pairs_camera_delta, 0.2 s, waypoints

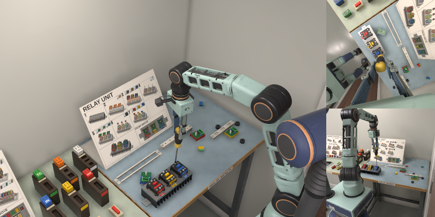R 62 89 1600, 0 75 66, -49 -58 65, 31. Base. Camera 1382, 4 -76 -65

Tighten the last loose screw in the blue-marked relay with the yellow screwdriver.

position x=-1 y=+4 z=+0 rotation rx=-0.9 ry=+19.9 rz=+17.2 grip=-9 | base forward=+0 left=+0 turn_left=+0.0
